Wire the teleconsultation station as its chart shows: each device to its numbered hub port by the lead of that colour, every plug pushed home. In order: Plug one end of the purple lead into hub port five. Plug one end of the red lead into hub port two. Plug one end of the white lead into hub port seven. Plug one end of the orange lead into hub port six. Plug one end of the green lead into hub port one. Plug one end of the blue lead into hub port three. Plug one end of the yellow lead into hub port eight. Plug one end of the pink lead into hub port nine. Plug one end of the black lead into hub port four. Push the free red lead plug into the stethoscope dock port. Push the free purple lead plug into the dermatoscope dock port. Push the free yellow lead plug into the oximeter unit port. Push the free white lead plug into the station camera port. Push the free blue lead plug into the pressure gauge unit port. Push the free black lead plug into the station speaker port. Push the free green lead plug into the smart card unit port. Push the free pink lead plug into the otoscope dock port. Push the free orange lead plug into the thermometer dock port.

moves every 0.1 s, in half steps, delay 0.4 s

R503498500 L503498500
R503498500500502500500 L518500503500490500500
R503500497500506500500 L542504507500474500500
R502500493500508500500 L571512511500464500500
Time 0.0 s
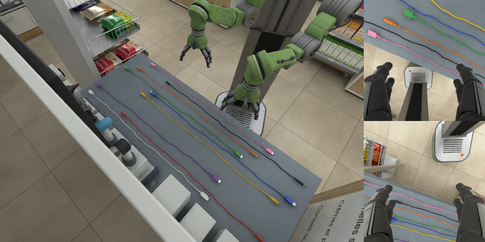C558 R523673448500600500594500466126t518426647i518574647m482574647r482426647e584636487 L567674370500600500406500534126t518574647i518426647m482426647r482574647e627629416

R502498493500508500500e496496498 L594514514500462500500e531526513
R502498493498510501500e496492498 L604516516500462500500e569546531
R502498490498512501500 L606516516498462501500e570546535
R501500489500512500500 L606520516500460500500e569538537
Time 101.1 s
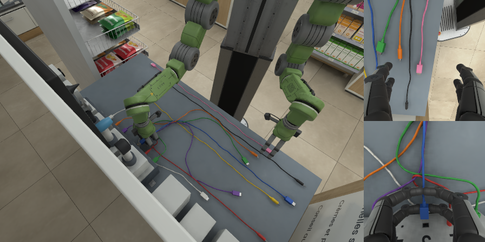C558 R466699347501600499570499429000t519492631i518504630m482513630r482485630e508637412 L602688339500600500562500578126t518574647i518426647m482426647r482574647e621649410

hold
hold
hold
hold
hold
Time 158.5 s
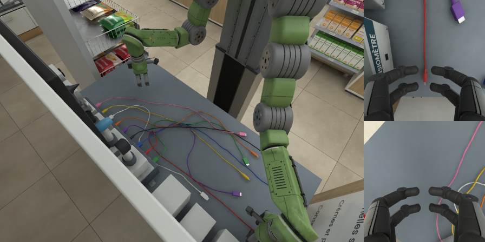C558 R456687423500600500519500402015t519484630i518516630m482516631r482484631e519644463 L571695255500600500569500572022t518519631i518481631m482481631r482519631e575630332

L500538503t500496500i500503500m500503500r500497500
L499538506t500494500i500505500m500505500r500495500
L500526503i500505500m500505500r500495500
L500514503t500496500i500505500m500505500r500495500
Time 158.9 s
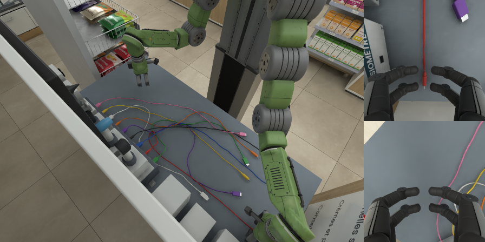C558 R456687423500600500519500402015t519484630i518516630m482516631r482484631e519645463 L571699255500600500569500573022t518519631i518481631m482481631r482519631e576632332

Lt500497500i500505500m500505500r500495500
L501502504t500497500i500505500m500505500r500495500
Lt500497500i500505500m500500499r500500499
Lt500496500i500505500
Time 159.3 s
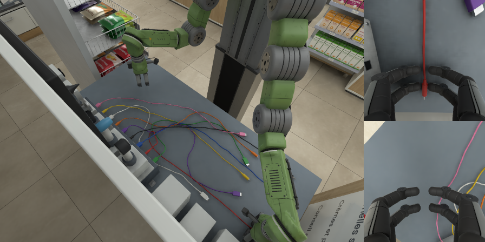C558 R456687423500600500519500402015t519484630i518516630m482516631r482484631e519645463 L571706255500600500569500572011t518513631i518486631m482486631r482514631e575632331

Lt500496500i500505500r500501500
Lt500496500i500505500
Lt500496500i500505500m500500501
Lt500500499i500502499m500501500r500499499
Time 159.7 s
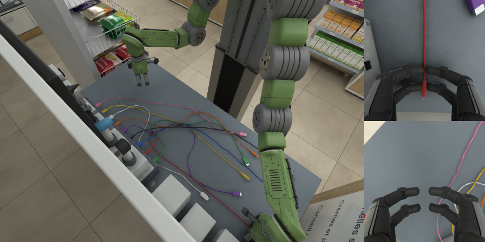C558 R456687423500600500519500402015t519484630i518516630m482516631r482484631e518645463 L571706255500600500569500572002t518509631i518492631m482488631r482512630e575632331

Lt500492494i500513491m500512494r500487493
Lt500485488i500523482m500522485r500477485
Lt500480484i500528475m500527478r500473478
Lt500481485i500527477m500526480r500474480
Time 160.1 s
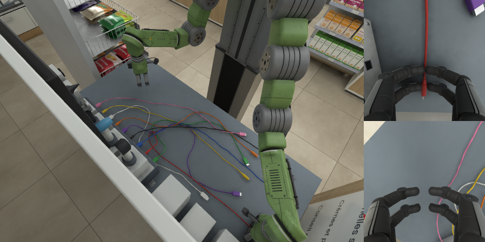C558 R456687423500600500519500402015t519484630i518516630m482516631r482484631e518645463 L571706255500600500569500572000t518508632i518493632m482487631r482513631e576632331

hold
hold
L500492503
L500482503
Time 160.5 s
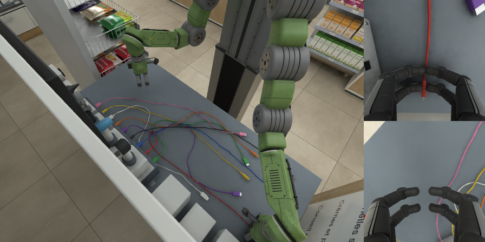C558 R456687423500600500519500402015t519484630i518516630m482516631r482484631e518645463 L571706255500600500569500572000t518507630i518495630m482490629r482510629e576632331

L501466502
L498452507
L478440523500508500500r500474480
L454436545500518500500
L439440561502522499500i500528477
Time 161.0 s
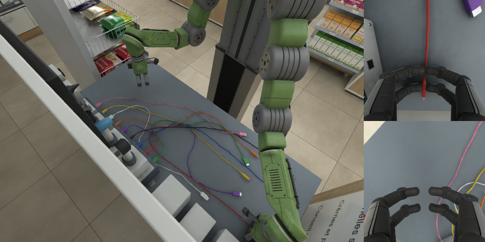C558 R456687423500600500519500402015t519484630i518516630m482516631r482484631e518645463 L571704255500600500569500573000t519507630i518495630m482490629r482510629e575632332

L431450567503524500500
L423464571503524500500t500481485
L422476575503524500500i500528476m500527480
L420482576503524500500r500473480
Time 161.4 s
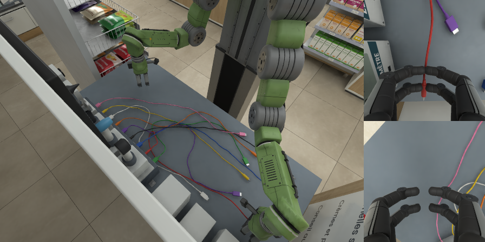C558 R456687423500600500519500402015t519484630i518516630m482516631r482484631e519645463 L565692261500600499575501567000t519506630i518494630m482490629r482510629e574636337

L418482577503524500500t500480484i500528475
L418482577502524499500
L420482576500524500500m500527479
L421480577501524502500r500473479
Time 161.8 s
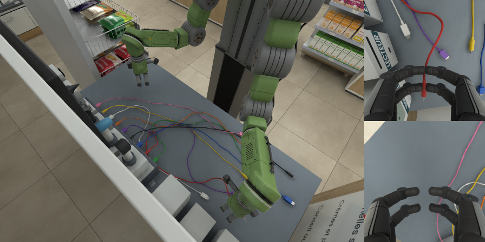C558 R455687423500600500519500402015t519484630i518516630m482516631r482484631e518645463 L549685276500600499585500553000t519507631i518495631m482490629r482510629e569641347

L421480577503524500500
L420480576503524500500
L420480576501524502500
L423478576501524502500
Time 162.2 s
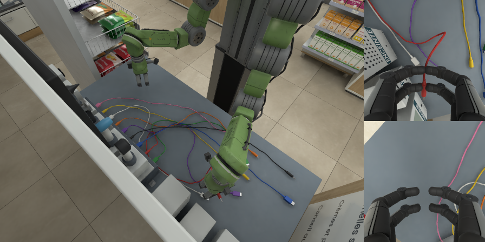C558 R455687423500600500519500402015t519484630i518516630m482516631r482484631e518645463 L532681291500600499593500537000t519507631i518494631m482490629r482510629e565644356

L423476576501524502500
L423476576501524502500
L422476575501524502500
L422476572501522502500
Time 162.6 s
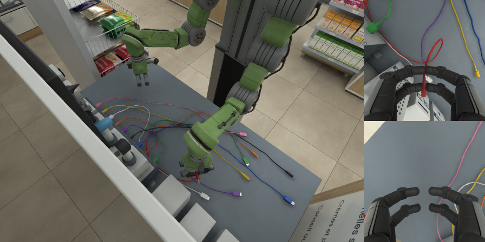C558 R455687423500600500519500402015t519484630i518516630m482516631r482484631e518645463 L514677307500600499598500521000t519507631i518494631m482490629r482510629e560643362

L422476572501522502500
L422474572501524502500i500529475
L422474572501524502500
L421472570501524502500
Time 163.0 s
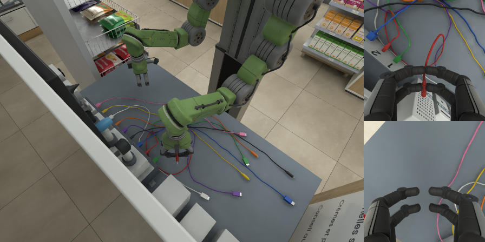C558 R455687423500600500519500402015t519484630i518516630m482516631r482484631e518645463 L497672322500600499600500503000t519507631i518494631m482490629r482510629e555638366

L421472570501524502500i500529474
L421472570501524502500
L422472569501524502500
L422472569501524502500
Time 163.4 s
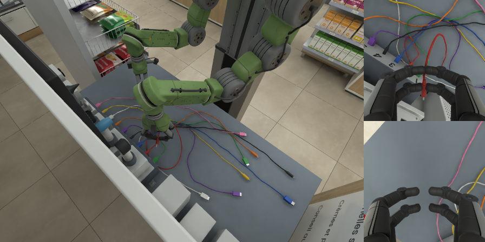C558 R455687423500600500519500402015t519484630i518516630m482516631r482484631e518645463 L480667337500600500599500486000t519506631i518494631m482490629r482510629e546633369

L422474566501524502500
L429480556500524503500
L440490537500526503500
L458508509500532503500
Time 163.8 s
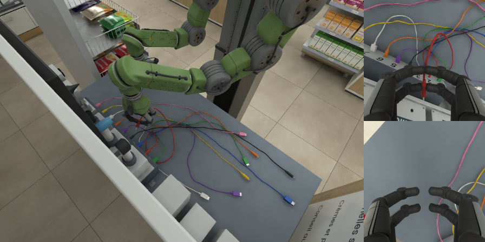C558 R455687423500600500519500402015t519484630i518516630m482516631r482484631e519645463 L463662352501600500595499469000t519506631i518494631m482490629r482510629e533627371

L472522484501534502500
L484526477501530502500
L489520478500522503500
L497512487500512503500
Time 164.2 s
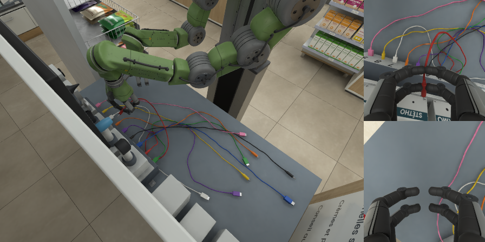C558 R455687423500600500519500402015t519484630i518516630m482516631r482484631e519645463 L448659362501600500587499451000t519506631i518494631m482490629r482510629e521621375

L501502494
hold
hold
hold
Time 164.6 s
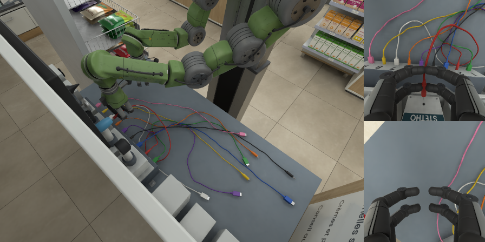C558 R455687423500600500519500402015t519484630i518516630m482516631r482484631e519645463 L444664358501600500576499435000t519506631i518494631m482490629r482510629e517619373

hold
hold
Le508472501
L507498499
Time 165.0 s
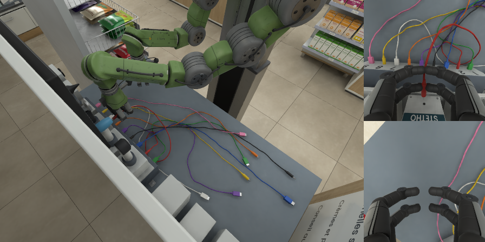C558 R455687423500600500519500402015t519484630i518516630m482516631r482484631e519645463 L444664358500600500576500435000t519506631i518494631m482490629r482510629e517620373

hold
hold
hold
hold
hold
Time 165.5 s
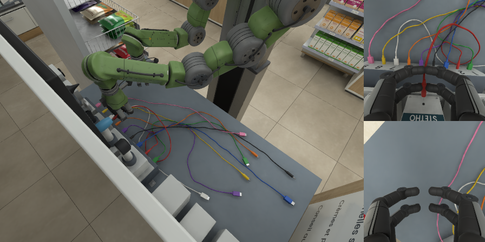C558 R455687423500600500519500402015t519484630i518516630m482516631r482484631e519645463 L444664358500600500576500435000t519506631i518494631m482490629r482510629e517620373

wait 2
L499498493500506500500
L496498485500510500500
L493498485
L495498488
L496498493
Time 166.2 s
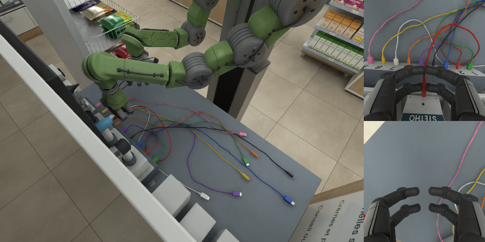C558 R455687423500600500519500402015t519484630i518516630m482516631r482484631e519645463 L444664358500600500576500435000t519506631i518494631m482490629r482510629e518620373

L496498493
hold
hold
hold
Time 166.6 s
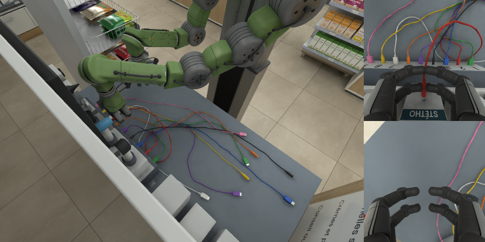C558 R455687423500600500519500402015t519484630i518516630m482516631r482484631e519645463 L442664355500600500573500432000t519506631i518494631m482490629r482510629e516618372

hold
hold
L495496491
L490496485
L487496485
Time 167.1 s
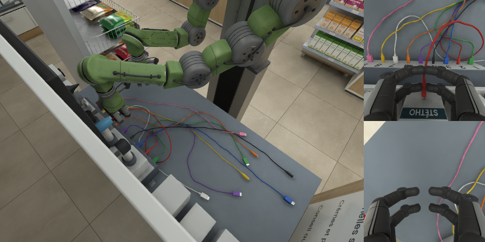C558 R455687423500600500519500402015t519484630i518516630m482516631r482484631e519645463 L442664355500600500573500432000t519506631i518494631m482490629r482510629e515617371

L489496483
L489496483
L491496486
hold
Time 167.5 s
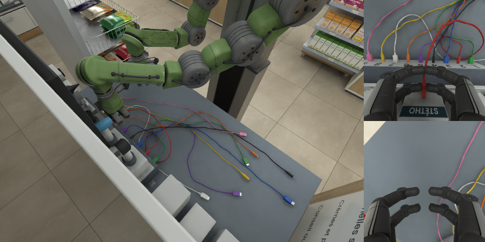C558 R455687423500600500519500402015t519484630i518516630m482516631r482484631e518645463 L441664354501600501573500432000t519506631i518494631m482490629r482510629e514616370

hold
hold
L499498496
L507498502
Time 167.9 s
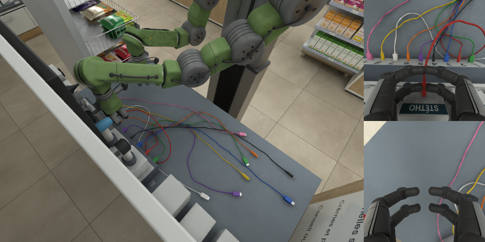C558 R456687424500600500519500402015t519484630i518516630m482516631r482484631e518645463 L440664353501600500573500432000t519506631i518494631m482490629r482510629e513615370

hold
L507498502
hold
hold
R503498500
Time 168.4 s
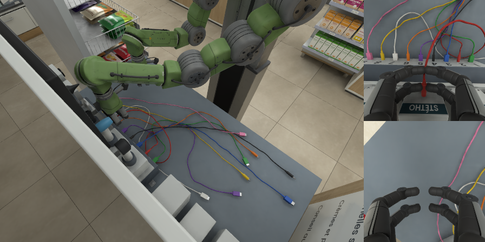C558 R455687423500600500519500402015t519484630i518516630m482516631r482484631e518645463 L440664353500600500573500432000t519506631i518494631m482490630r482510629e514616370

L504498502t500481484i500528476m500526480r500474480
L503498500t500490491i500517486m500517489r500483489
Lt500502497i500500496m500503498r500498498
Lt500509500i500490500m500495501r500505501
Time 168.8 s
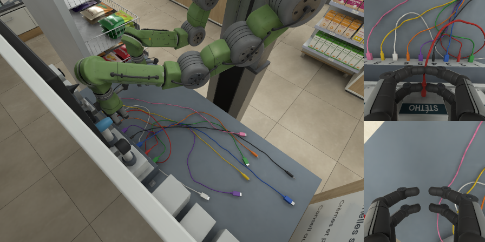C558 R455687423500600500519500402015t519484630i518516630m482516631r482484631e519645463 L440664353500600500573500431000t519506631i518494631m482490630r482510629e514616370

Lt499509501i500489500m500494501r500506501
Lt499508501i500490501m500494501r500506501
L502500499t500502500i500496500m500497500r500503500
Lr500501500
Li500501500m500501500r500499500
